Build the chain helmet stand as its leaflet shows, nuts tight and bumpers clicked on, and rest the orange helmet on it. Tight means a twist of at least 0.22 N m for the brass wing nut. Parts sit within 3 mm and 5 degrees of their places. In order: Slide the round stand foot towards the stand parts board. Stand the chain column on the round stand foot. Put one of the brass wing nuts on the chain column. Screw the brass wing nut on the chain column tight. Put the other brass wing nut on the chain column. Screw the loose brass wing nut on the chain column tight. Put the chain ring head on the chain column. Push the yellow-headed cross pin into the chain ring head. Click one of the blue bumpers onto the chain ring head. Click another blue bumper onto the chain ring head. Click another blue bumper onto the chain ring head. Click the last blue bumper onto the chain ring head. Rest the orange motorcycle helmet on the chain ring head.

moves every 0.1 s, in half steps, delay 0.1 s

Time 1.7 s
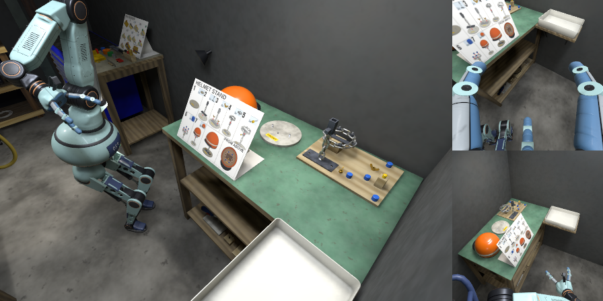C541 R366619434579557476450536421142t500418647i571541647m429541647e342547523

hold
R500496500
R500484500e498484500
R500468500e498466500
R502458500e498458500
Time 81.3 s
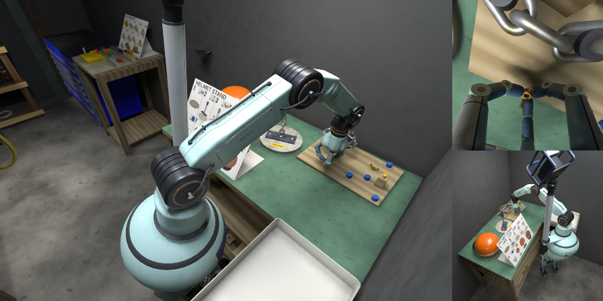C541 R599672434494600500557503418012t500485632i511506631m488507632e540563393

R434490581499532502500i497497498m504494497
R446490590501534503500t500505497
R454490596502534501500i496497497m505494496
R466492594500530500500
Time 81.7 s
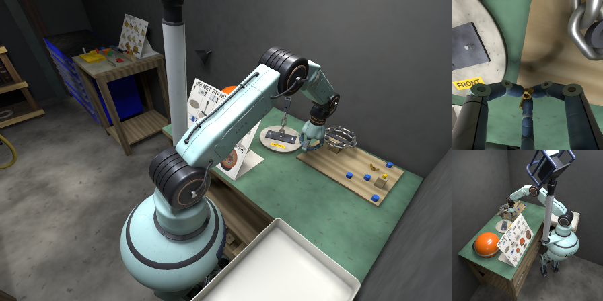C541 R585670452494600501534503406012t500485632i511506631m488507632e534563402

R473498586500526500500
R484506571502522501500
R490510556502516501500t500504498i499499499m503495497
R495512537502510501500
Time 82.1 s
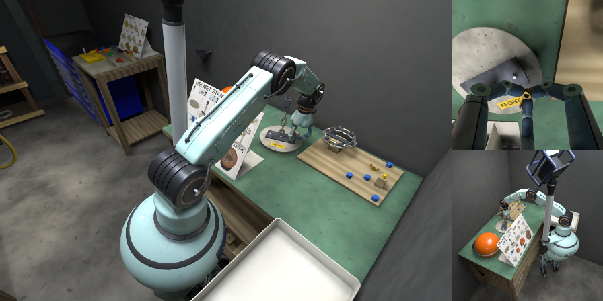C541 R579670470494600502516503401012t500485632i511506631m488507632e531570410

R498512521500506500500
R499510508i499498499
R498506504
R500504500502500501500
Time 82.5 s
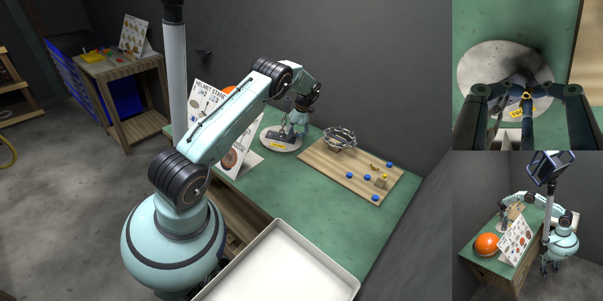C541 R578672474494600502512503401012t500485633i511507631m488506632e531573412

hold
Rt500505497m504495497
hold
Ri498497499
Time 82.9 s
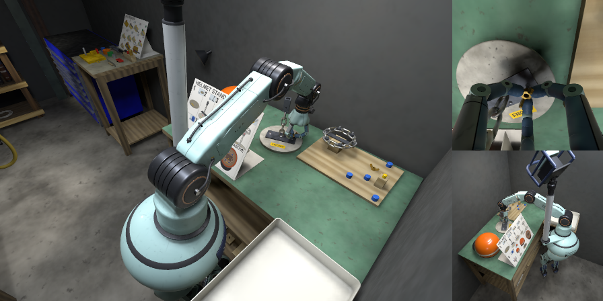C541 R578673474494600503512504401012t500485633i511506631m488506632e531573412

Rm504494496
Ri498497498
hold
hold
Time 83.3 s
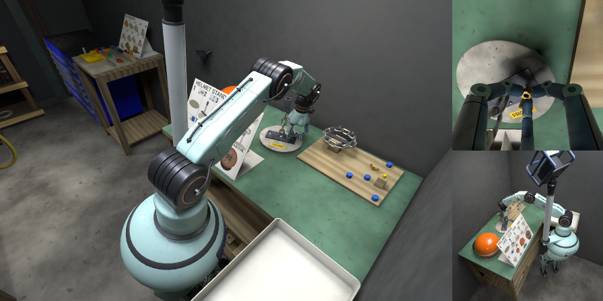C541 R578673474494600503512504401012t500485633i511506631m488506632e531573412

R500504500
R502508501
R503508499
R501508498
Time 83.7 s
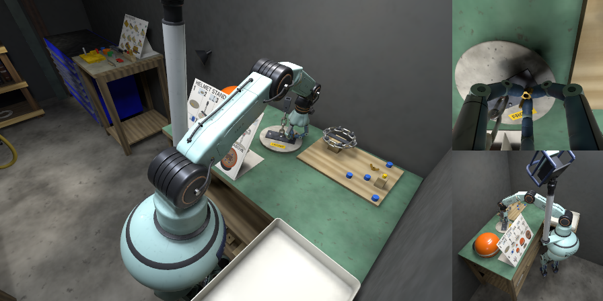C541 R579674474494600503512504401012t500485633i511506631m488506632e532574412

R498510499
R500512500
R500510500
R499506502
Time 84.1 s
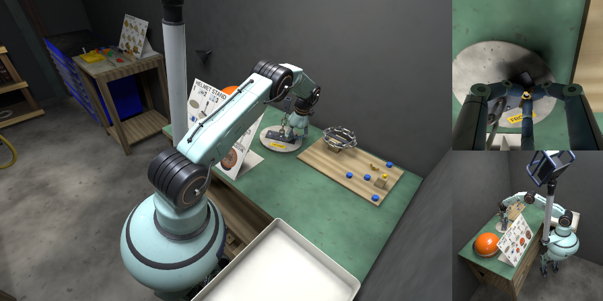C541 R579676473493600503512504401012t500485632i511506631m488506632e532575412

R499504502
Rt500506496m505494496
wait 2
R500502500t500503498i499498499m502497498
R501502498t500500501i500499500m500499500
R501502498t500498500i502501500m498501500
R502500496t500496500i504502500m496502500
R502498496t500490500i510506500m489506500
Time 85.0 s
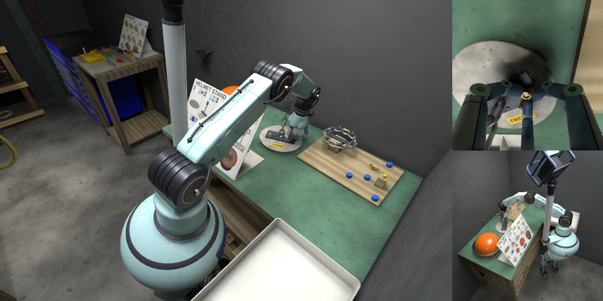C541 R579676473494600503512504401014t500483632i512507631m487507632e532575412

R502496496t500481504i520512508m480512507
R502496496t500475512i528516516m473516515
R502496496t500477513
R501496498t500486508
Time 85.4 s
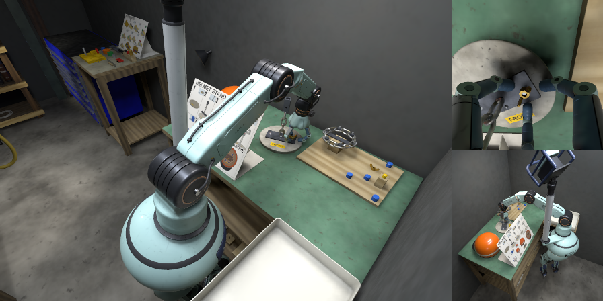C541 R579675472494600503512504401063t500461640i534519642m464521643e532574411

R502500496i509505503
R503498497i509506502
R504494495i509506502
R502492494t500499500i504503500
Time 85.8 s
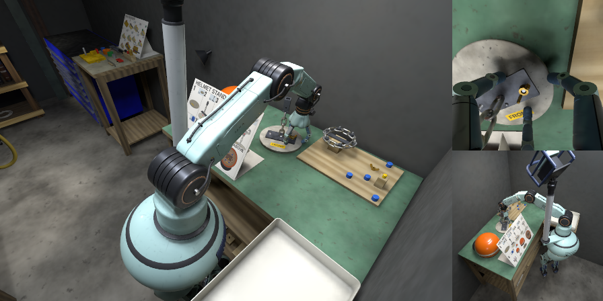C541 R579674472494600503512504401084t500451646i544525647m457525647e532573411

R500492494i499500500
R500492494i497498499
R501492492
R501494492
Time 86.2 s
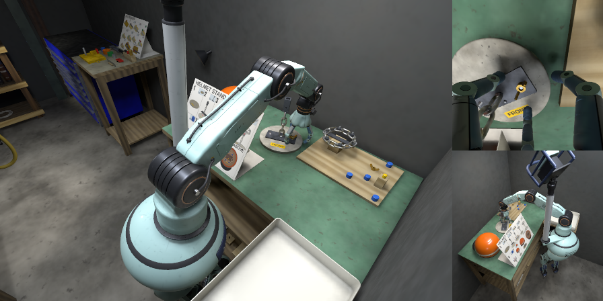C541 R580672471494600503512504401085t500450646i544526647m457525647e532571410

R500496494
R500498494
R500500494
R500500494
